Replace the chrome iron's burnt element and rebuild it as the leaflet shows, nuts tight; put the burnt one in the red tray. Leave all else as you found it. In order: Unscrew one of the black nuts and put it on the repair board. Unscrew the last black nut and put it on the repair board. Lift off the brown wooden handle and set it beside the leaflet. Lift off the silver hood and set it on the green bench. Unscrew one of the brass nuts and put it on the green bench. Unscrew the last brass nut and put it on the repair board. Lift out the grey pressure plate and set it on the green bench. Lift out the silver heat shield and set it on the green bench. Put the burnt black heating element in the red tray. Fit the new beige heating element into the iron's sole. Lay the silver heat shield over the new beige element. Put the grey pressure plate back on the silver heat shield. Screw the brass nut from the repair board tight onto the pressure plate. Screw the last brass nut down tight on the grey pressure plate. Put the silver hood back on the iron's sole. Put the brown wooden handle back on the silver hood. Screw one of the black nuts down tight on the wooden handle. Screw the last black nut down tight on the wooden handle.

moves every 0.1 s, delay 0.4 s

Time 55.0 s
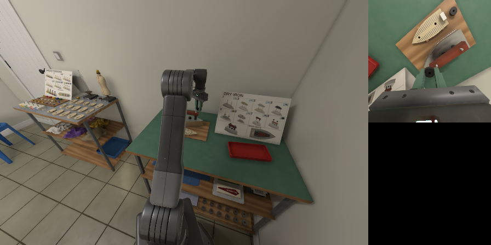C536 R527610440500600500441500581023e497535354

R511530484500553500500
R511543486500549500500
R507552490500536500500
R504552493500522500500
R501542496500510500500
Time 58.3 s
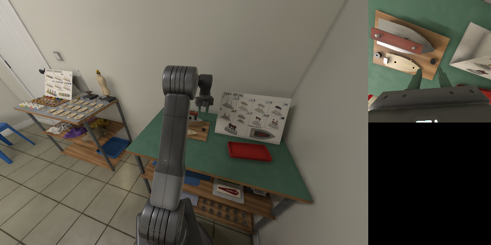C536 R532613432500600500600500505039e499531349

R479500515501556500500
R480501515500555500500
R480505515500553500500
R482509513501548500500
R488512508501533500500
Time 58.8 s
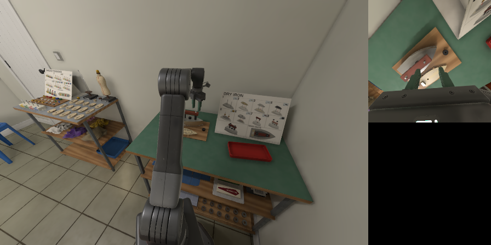C536 R521608441500600500554500416046e494533353

R494513503501517500500
R498508500
R499501499500501500500
hold
hold
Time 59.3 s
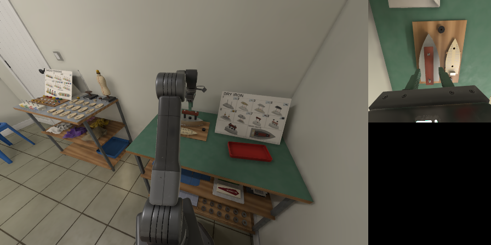C536 R513613448500600500476500403046e491538359

R499504499
R499509499
R499513499
R499513499
R500512499
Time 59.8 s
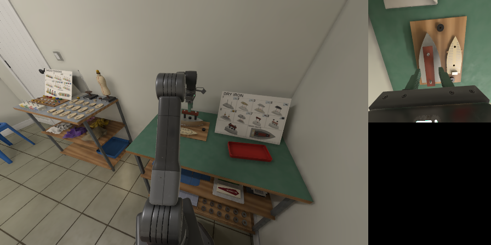C536 R512614448500600500473500404046e490539359

R500509499
R500505498
R499501499
R499499499
R499499499500500501460
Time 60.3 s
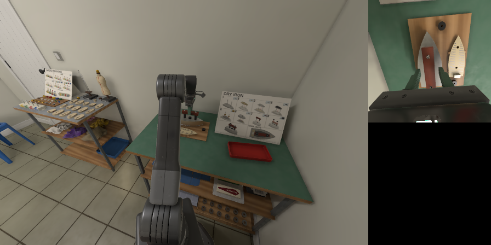C536 R512622448500600500473500404046e490540360

R500499499500500501460
R500499499500500500460
hold
R499499499500500500460
hold
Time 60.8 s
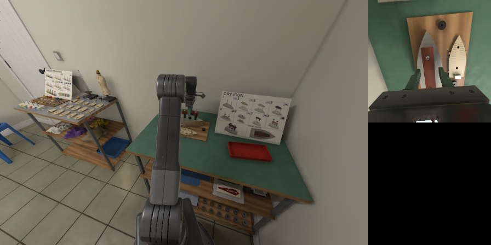C536 R512622448499600500473500404046e491540361

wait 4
R500491498
R500482499
R499471499
R499465499
R499461499
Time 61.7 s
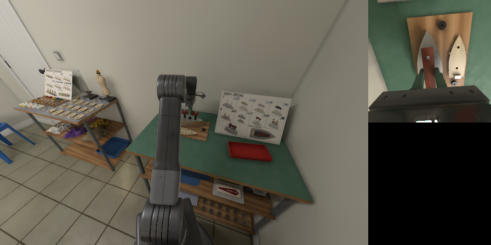C536 R512623448500600500473500404025e491541361

R500461498
R501461497
R505463495
R515471488
R528480479
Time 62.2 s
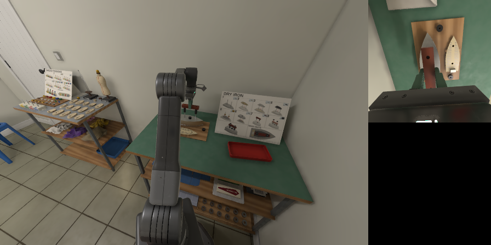C536 R512607448500600500473500404025e491538358

R539489470
R547496464
R550500462
R550502462
R548508463500500499500
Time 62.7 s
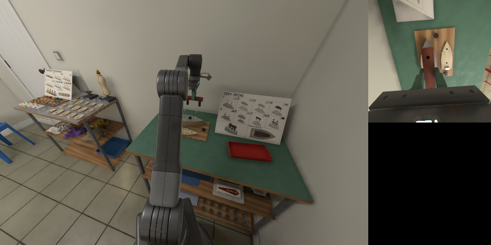C536 R519591443499600500473500404025e494534354

R546516465
R541528469
R534540474
R523550481
R514556487
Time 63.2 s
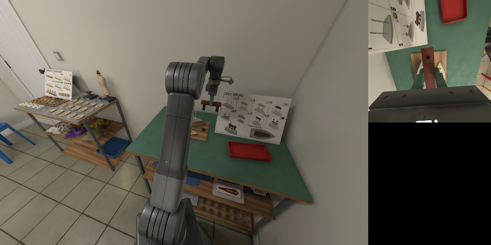C536 R546592424499600500473500404025e504527342

R507557493
R502553497
R499540499
R499527499
R499517499
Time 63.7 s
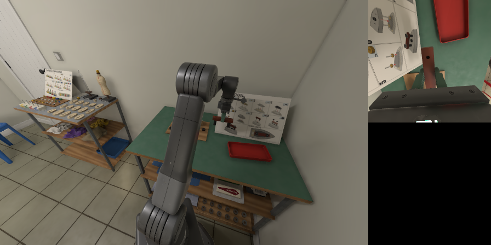C536 R563616412500600500473500404025e512528340

R499510499
R499504499
hold
hold
R500500499500500500518
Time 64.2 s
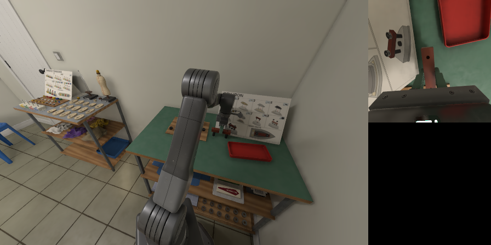C536 R563636411500600500473500404025e515533346

hold
hold
hold
hold
hold
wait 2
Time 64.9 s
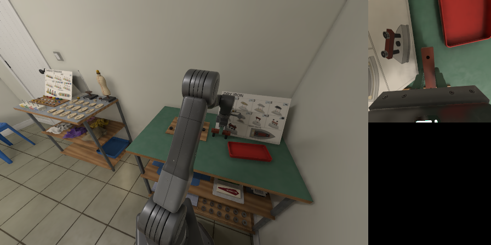C536 R564638411500600500473500404034e515533347

R499492499
R499482499
R499468499
R498457500
R491450505
R481452512
R469465521
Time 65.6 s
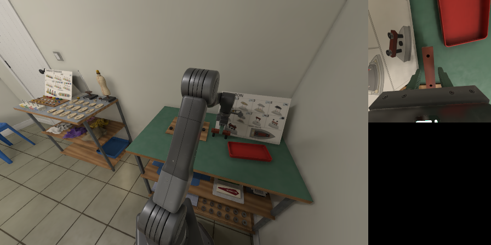C536 R563633411500600500473500404043e514532345

R459479528
R453491533
R451497534
R451499534
R451500534
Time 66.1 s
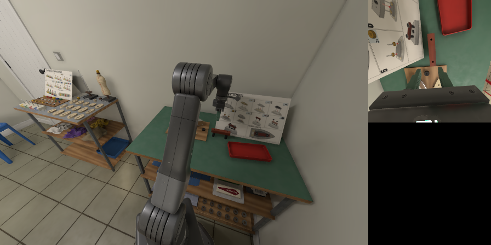C536 R553610419500600500473500404043e508527341

R452504534
R454510532
R464520525
R475528516
R487526508
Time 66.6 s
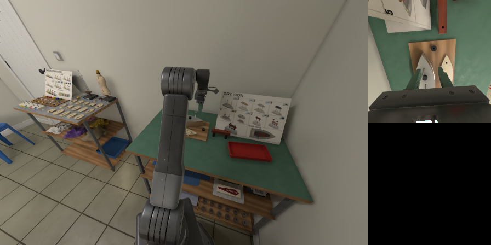C536 R527609438500600500473500404043e497532351

R495518502
R499508499
R500502499
hold
hold
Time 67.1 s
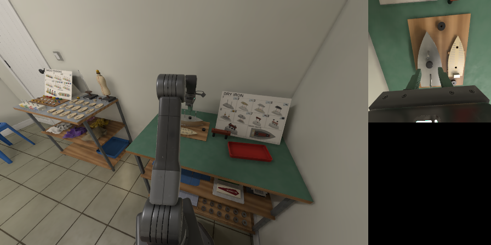C536 R512621448500600500473500404043e491540360

R500505499
R500512498
R499516498
R499516499
R500515499
R500511499
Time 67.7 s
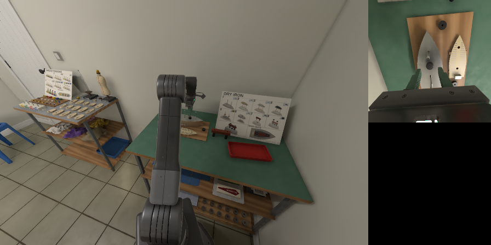C536 R512624448500600500473500404043e491541361

R499505499
R499501499
hold
R500499499500500500460
R500499499500500500460
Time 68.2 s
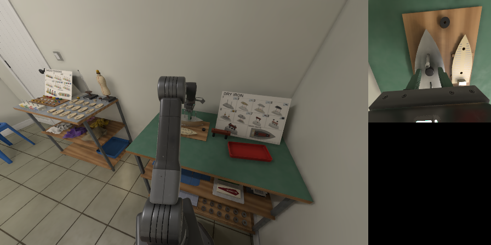C536 R512632448500600500473500404043e491543363

R499499499500500500460
hold
R499499499500500500472
R500499499
hold
hold
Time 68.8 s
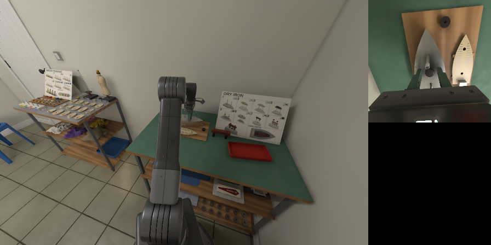C536 R512633448500600500473500404028e491543363

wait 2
R500492499
R500483499
R499471499
R499464499
R499460499
R499460499
R499462499
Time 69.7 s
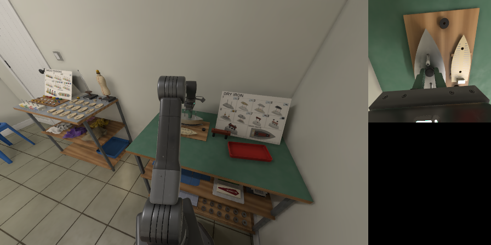C536 R513628448500600500473500404023e491542362

R499462498
R499462498
R498465496
R491477487
R482488476
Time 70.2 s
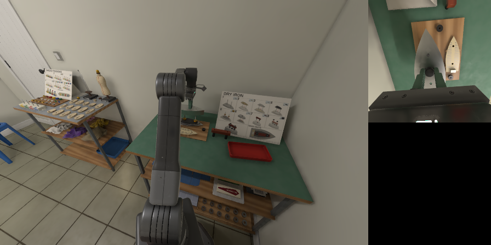C536 R512608448500600500473500404023e491538359

R473494463
R467496454
R464497450
R464499450500500500500
R464505450
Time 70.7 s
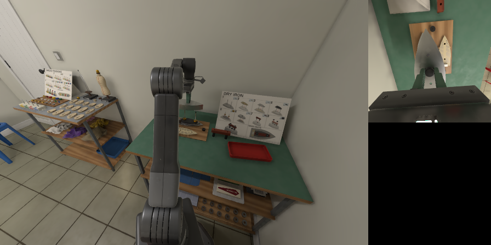C536 R507596441500600500473500404023e488533352

R465511451
R468522455
R472533461
R479544470
R486551479
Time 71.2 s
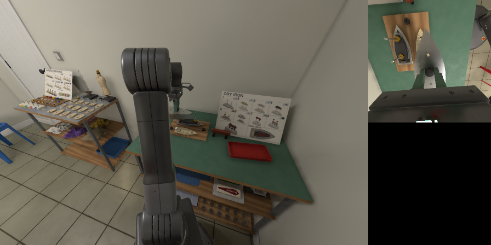C536 R488597414500600500473500404023e482517326

R492554488
R496551494
R499539497
R500526499
R501515499
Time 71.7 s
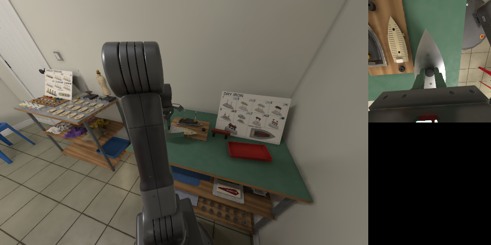C536 R476620398500600500473500404023e479514317

R500509499
R500504499
hold
hold
hold
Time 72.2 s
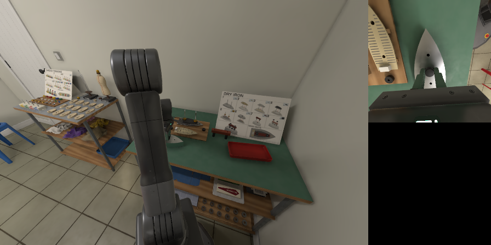C536 R476638397500600500473500404023e476518327

R500500499500500500518
hold
hold
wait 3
R501493499
R501484500
